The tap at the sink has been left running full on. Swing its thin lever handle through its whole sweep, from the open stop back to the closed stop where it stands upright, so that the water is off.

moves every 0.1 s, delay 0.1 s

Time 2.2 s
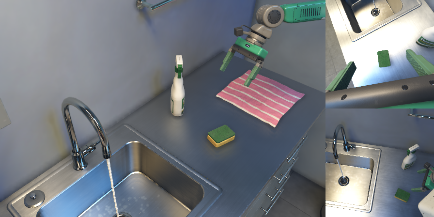C541 R560657471455582464443505582110e673603494

hold
B503500505
B512500518
B523500536
B534499552
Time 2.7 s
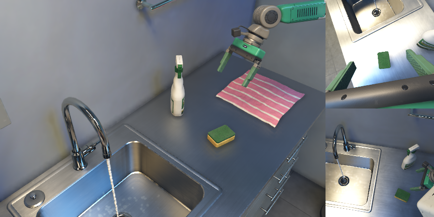C541 R556657470457582462441505580110e670603496

B541498563
B545496569
B544494569
B540492563
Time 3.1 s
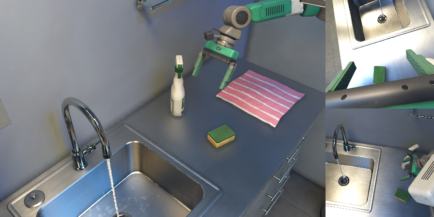C541 R534657463464582455427505568110e643603508

B532492551
B522493536
B510497517
hold
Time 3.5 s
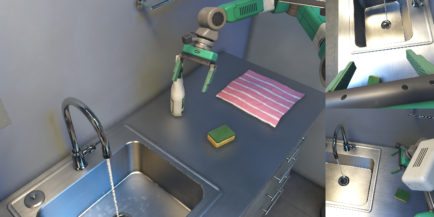C541 R520657457471582451418505558110e619603517

hold
hold
hold
hold
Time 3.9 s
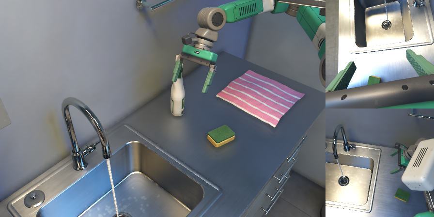C541 R520657457470582451419505558110e618603517

R496502497503496504460
R491505494506491509460
R485508489510485515460
R481510487513481519466
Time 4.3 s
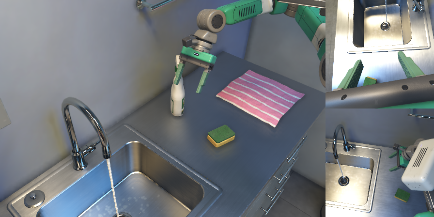C541 R518658456468582453414496552065e617604517

R479511485515479521500
R478512486516479520500e483503498
R478511486517480520500
R478511486518480519500
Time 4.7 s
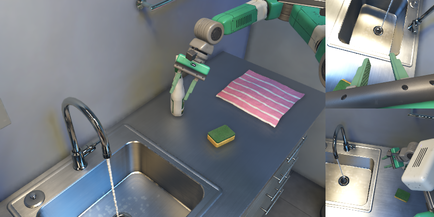C541 R510663450458581458409465523042e611608517

R479511486519480519500
R479511486520480518500
R479511487520480518500
R478511487521481517500e476496492
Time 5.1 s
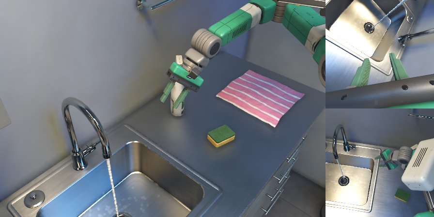C541 R501667444447578466422440483042e601608514

R478511488521481516500
R478511488522481516500
R478511488523481515500
R478511488524482515500e473500488
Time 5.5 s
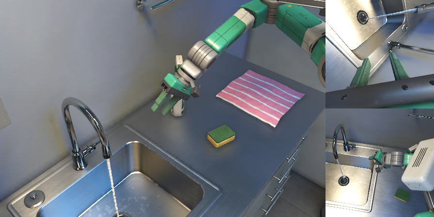C541 R494671440440575472442435452042e594607512

R477511489524483514500
R477511490525483513500
R477512491525483512500
R477511491526483512500
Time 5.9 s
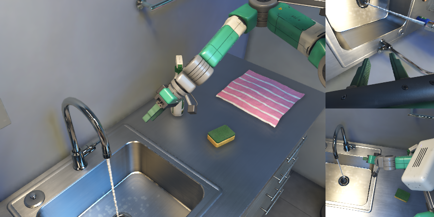C541 R485676435432570480468447422042e584608507

R477512492527484511500e473501483
R477511492527485511500e473498481
R476512493527485510500
R477512494528485509500
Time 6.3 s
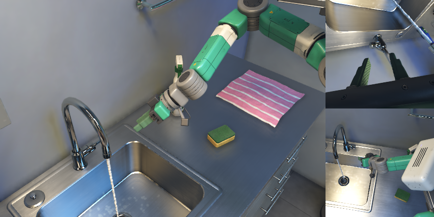C541 R476680432424564488494475403042e574608500

R476512495529486508500
R476512497529486508500e474497475
R475512498529487507500e475496474
R476511499529487507500e475495471
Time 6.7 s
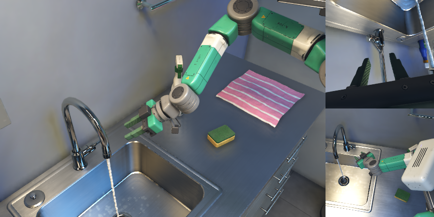C541 R467685430419558496514513402042e564608491

R478511500528489506500e478498473
R480510501525491505500
R484508501521493503500
R488506501515495502500e490505487
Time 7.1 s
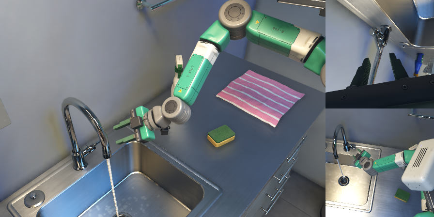C541 R457689429414550503526550417042e554607479

R494503501509497501500e495505494
Re500504501
R500500500
hold
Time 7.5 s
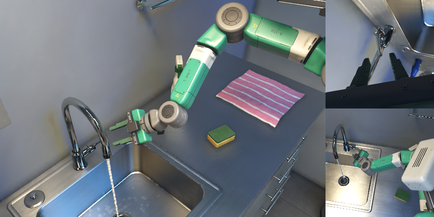C541 R456690430413549505527557422042e553608477

hold
R489505500
R478511501e494520494
R469516502e491529490
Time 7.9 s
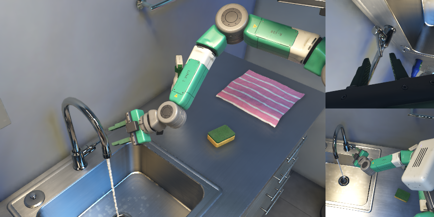C541 R454691430413549505527556422042e553609477

R468518503e491528488
R472516502
R477512502500500500460
R487508501500500500460
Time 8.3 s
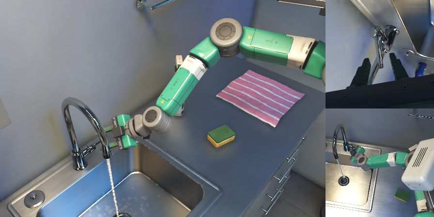C541 R441698430413549505527556422039e549621471

R493503501500500500461
hold
hold
R499501500
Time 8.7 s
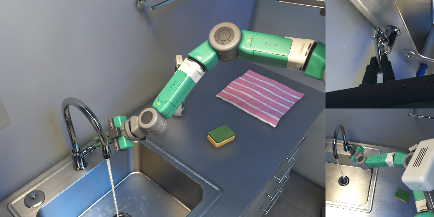C541 R440699430413549505527556422011e549622470

hold
hold
R497499502495502500500
R495497504490505499500
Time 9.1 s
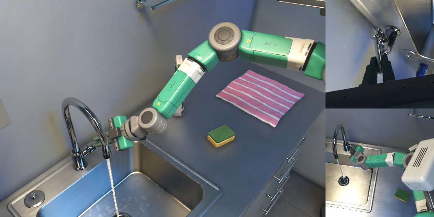C541 R440699430413549505527556422011e549622470

R491494507484508497500
R489493509481509497500
R488493510480510497500
R487493511481510498500e500502501
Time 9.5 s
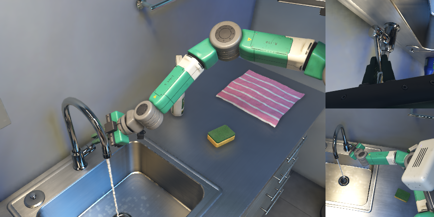C541 R437696433417555502521536409011e550621472

R486494512482510498500e500499499
R485495513483509498500e497502497
R484496513485509498500
R484497514486509498500
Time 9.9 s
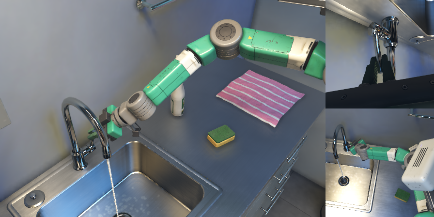C541 R434695435421561499513516402011e549620471

R484499514487509499500
R484500514489508499500
R485500513492507500500
R487500511494505500500
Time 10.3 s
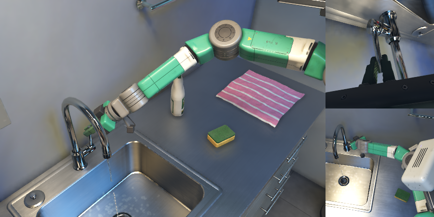C541 R430694439424565495504498400011e548619469

R490500509
hold
R491500508
R491500508499502501500
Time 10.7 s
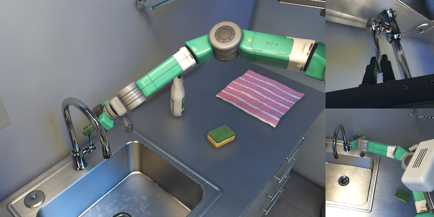C541 R429694439424565495502495400011e548620468

hold
hold
R495500505500501501500
R498500502500500500523
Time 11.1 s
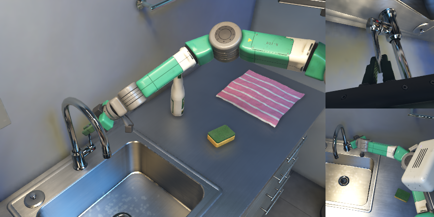C541 R429694439424565496501495400011e548620468

R498500501
hold
hold
R502498500
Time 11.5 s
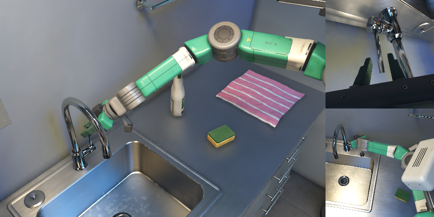C541 R429694440424565496501495400034e548620468

R511491501
R522482501e513478522
R533472502e521468531
R540466501e525464533
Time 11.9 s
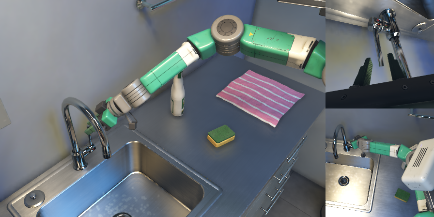C541 R434690440424565496501495400034e550617473

R543464502e528464532
R542465502
R534471501
R525479501
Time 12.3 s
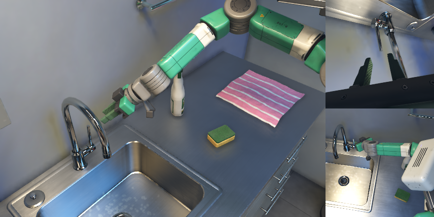C541 R450676441424565496501495400034e559604485

R514488500
hold
hold
hold
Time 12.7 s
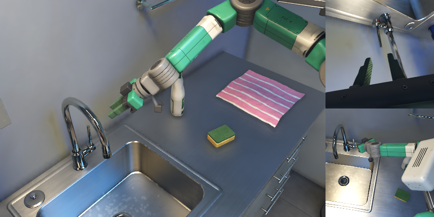C541 R455672441424565496501495400034e564599489

hold
hold
hold
hold
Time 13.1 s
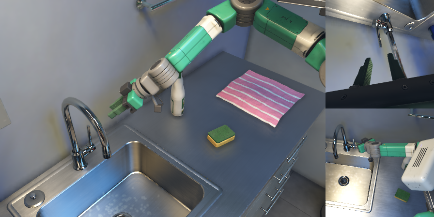C541 R455672441424565496501495400034e564599489

hold
hold
hold
hold
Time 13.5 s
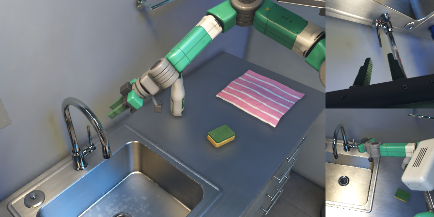C541 R455672441424565496501495400034e564599489

hold
hold
hold
hold
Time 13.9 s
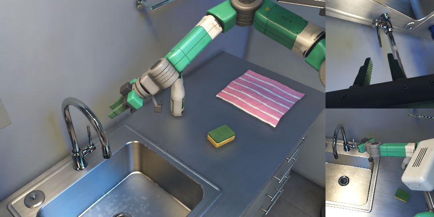C541 R455672441424565496501495400034e564599489

hold
hold
hold
hold
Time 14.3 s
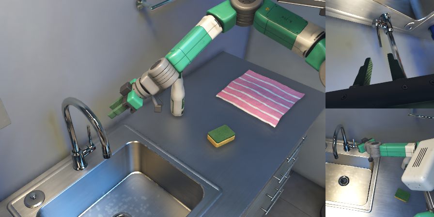C541 R455672441424565496501495400034e564599489

done
